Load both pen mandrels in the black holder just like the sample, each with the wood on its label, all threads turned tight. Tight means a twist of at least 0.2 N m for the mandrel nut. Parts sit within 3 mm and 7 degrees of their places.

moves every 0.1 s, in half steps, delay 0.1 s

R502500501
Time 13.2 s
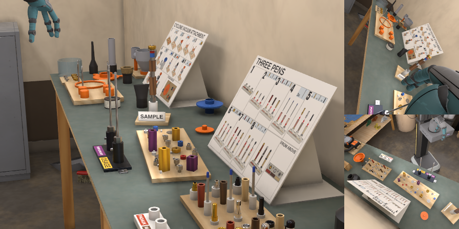C517 R422559613500600500537500593081t513490603i518589604m503590605e344511554

R502494501
R502480501e500482500
R502462501e500464500
R500448500e500448500
R500448500e500444500
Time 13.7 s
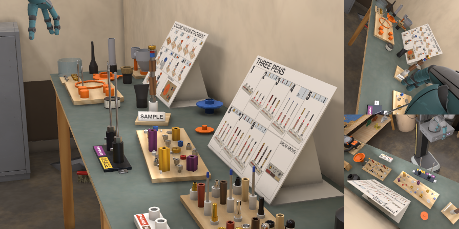C517 R422556613500600500537500593081t513490603i518589604m503590605e344509554

R500460500e500456500
hold
hold
hold
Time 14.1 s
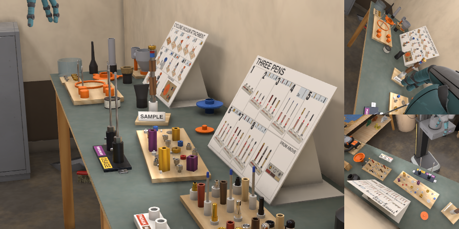C517 R422549613500600500537500593081t513490603i518589604m503590605e344501554

hold
Rm500497500
Ri498500500m500480498
Ri496500500m501457483
Ri495500500m502453463
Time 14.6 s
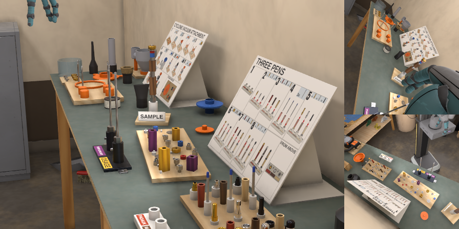C517 R422549612500600500537500593081t513490603i517589604m503577605e344501554

Rm501470463
Rm501489477
hold
Rm500499495
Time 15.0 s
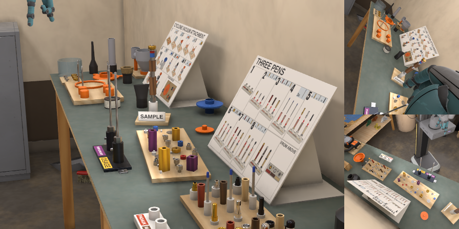C517 R422549613500600500537500593060t513490603i513587604m505537566e344501554

hold
B501499496
B503496488
B505493477
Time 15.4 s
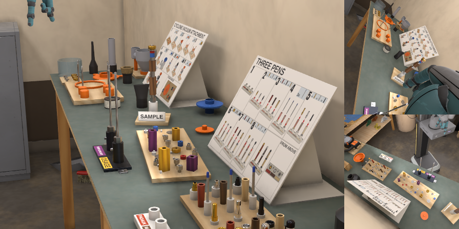C517 R423549612500600500537500593060t513490603i513587604m505537563e344501554

B508489466
B510486455
B512483446
B513481438
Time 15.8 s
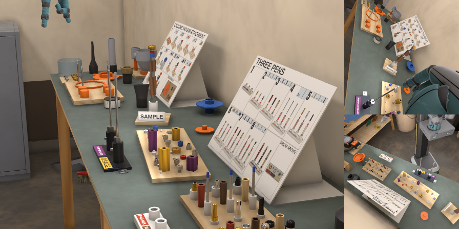C517 R435549604500600500547500588060t513490603i513587604m505537563e350501554

R502500501 B515478430
B516476424
B517475419
B518474416
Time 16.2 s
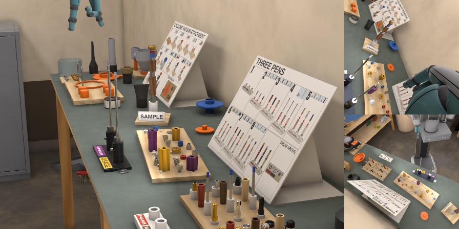C517 R457549584500600500563500577060t513490603i513587604m505537563e363501553

B518473415
B518473414
B518473415
B518474418
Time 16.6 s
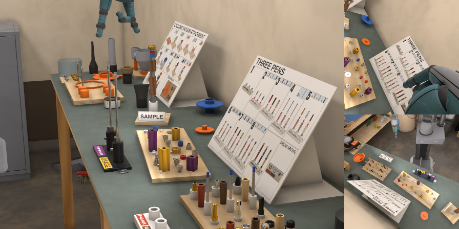C517 R477549556500600500580500560060t513490603i513587604m505537563e378501548

B517475422
B515478428
B514480435
B512482443
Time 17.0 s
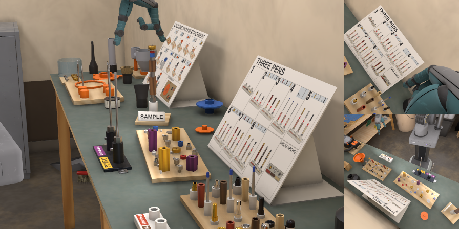C517 R488549527500600500591500541060t513490603i513587604m505537563e391501540

B511485451
B509488461
B506491472
B504495483
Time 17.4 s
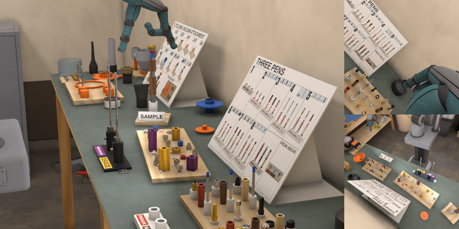C517 R492549507500600500596500528060t513490603i513587604m505537563e398501533

hold
hold
hold
hold
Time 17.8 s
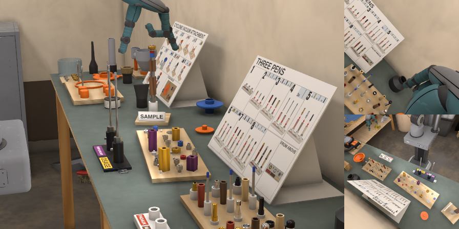C517 R492549506500600500596500527060t513490603i513587604m505537563e399501532

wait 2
R505502511502498501500
R518510547503494507500
R536524609505488513500
R547538686507482522500
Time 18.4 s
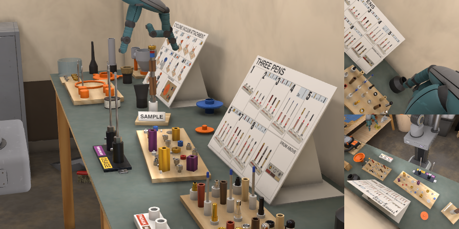C517 R494550510498600501596501529060t513490603i513587604m505537563e400501533

R542552753508476530500
R515562800505472535500
R478568815502472536500
R445564799500474532500
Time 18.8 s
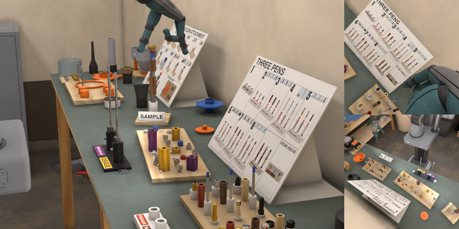C517 R499557544484599503591514540060t513490603i513587604m505537563e406502536

R424556753497478525500e523510553
R429542683497484518500
R451524607
R476510547
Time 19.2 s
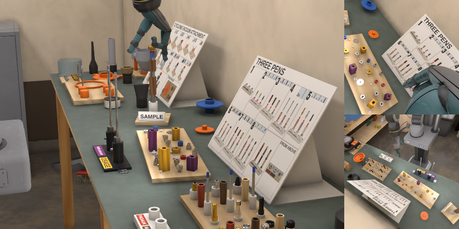C517 R488566588468595498581529551060t513490603i513587604m505537563e411503544

R494502513502498501500
R500500500
hold
hold
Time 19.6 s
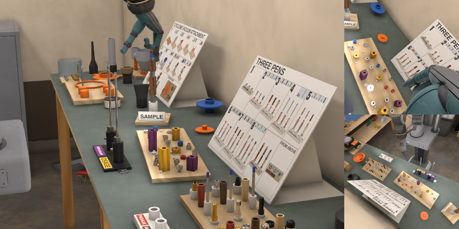C517 R485568594466594497580530552060t513490603i513587604m505537563e412504546

hold
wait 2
R502498497
hold
hold
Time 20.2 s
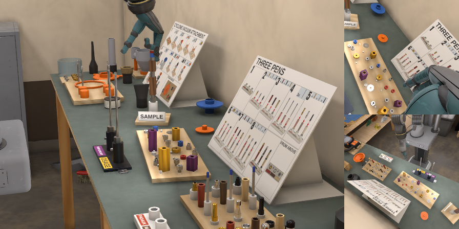C517 R485568594466594497580530553060t513490603i513587604m505537563e412504546

hold
hold
R513522506504504498500t500505501i500494501
R524548515505510496500t500509500i500489495
R539580525510516493500t500512495i500488491
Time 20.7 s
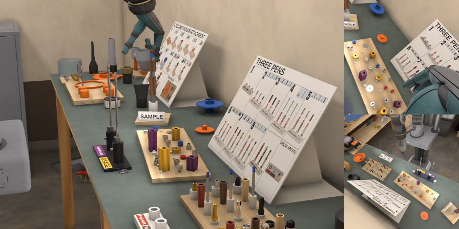C517 R486569594467594498580529552055t513492604i513583606m505537563e412504546

R547600531511518491500t500513488i500492488
R553612535513520489500t500511487i501492489
R555618537514522488500t500511491i501490494
R557622538514522488500t501511496i501490497
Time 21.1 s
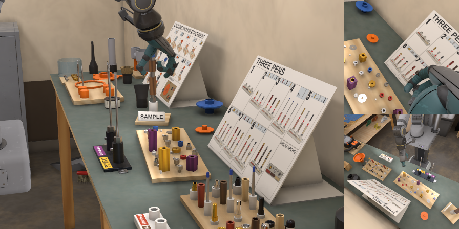C517 R495588601472596508587521544030t513509592i513567592m505537563e421508552

R558622536515524486500i500496499
R558622536515524486500t500507498i500495498m500500499
R558622536515524486500t499499500i500498500m501500500
R557622538515522486500t499500500i500498501
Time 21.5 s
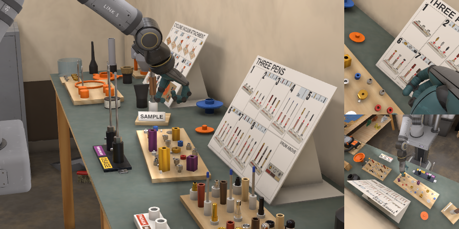C517 R505608608481596519594512533018t513518590i514560590m505537562e432516558

R557618538515522486500t501500500i500499501
R552610534514520488500t501502500i500498500
R544596531513518489500t501508498i502490497m499500498
R537578524511516491500t500501500i500499500m499500500
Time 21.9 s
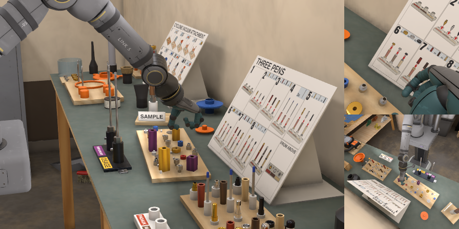C517 R513625613489596527597505524017t514518590i514559591m506537562e441526561

R528558520507512493500i500502500
R517534510506508495500i499505501
R508516506
hold
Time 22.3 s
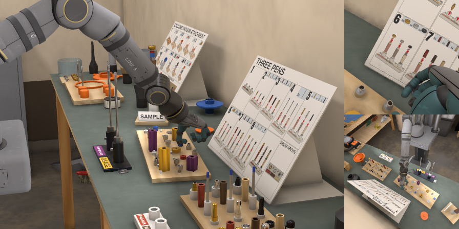C517 R517634617494595532598501518016t514520590i514559591m505537562e447536563

hold
hold
R507510507
R513522516
R515534520
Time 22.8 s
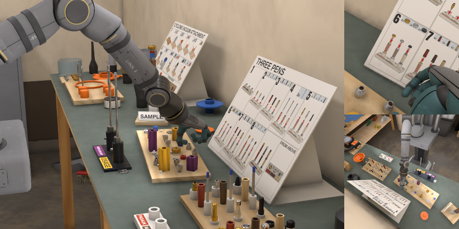C517 R517635617494595532598500518016t514519590i514559591m505537562e448537562

R511540515
R507536507
R503530502
hold
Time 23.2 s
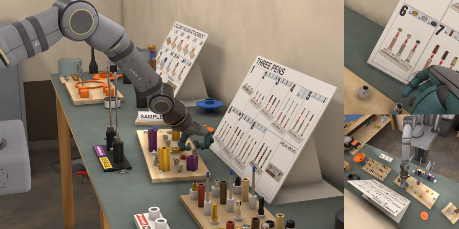C517 R519641620494595532598500518016t514519590i514559591m505537562e450543565

hold
hold
Rt500503500i500498500
Rt501505500i501496500
Ri501495500
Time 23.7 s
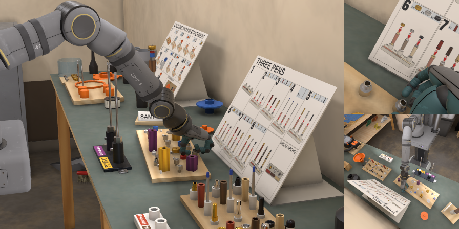C517 R520643620494595532598500518016t514520590i514559591m505537562e451545565

Ri500495500
Rt500502500i500496500
Ri500496500
Rt500502500i501495500
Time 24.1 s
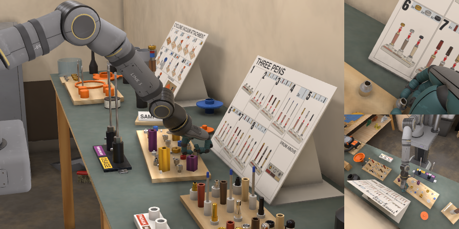C517 R520643620494595532598500518008t515524590i515553591m505537562e451545565

Rt500503500
Rt500502500i500499500
Rt500501499i500499499m500500499
Rm500500498
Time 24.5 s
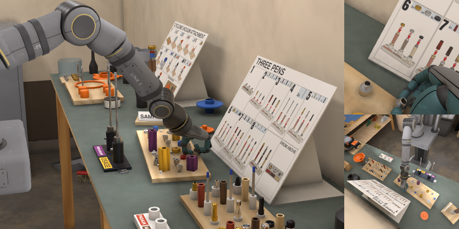C517 R520643620494595532598500518005t515526591i515550592m505537562e451545565

Rt500502499i500497499m500500497
hold
Rm500500497
hold
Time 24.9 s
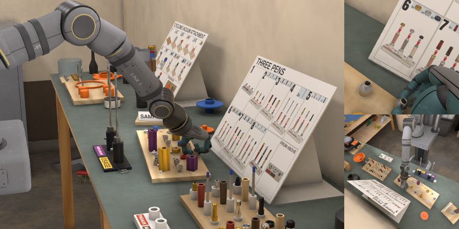C517 R520643620494595532598500518005t514526590i515550592m505537559e451545565

hold
R498474499
R498446499
R490412497500496500500
